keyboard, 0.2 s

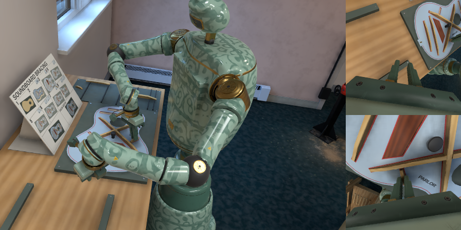R -41 899 1145, 19 98 -3, -65 15 75, 7. L -149 772 759, -11 90 42, 71 -23 67, 22. Base. Camera 940, 8 55 83, 99 -15 0

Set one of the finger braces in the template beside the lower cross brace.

R> a1 f2 x7
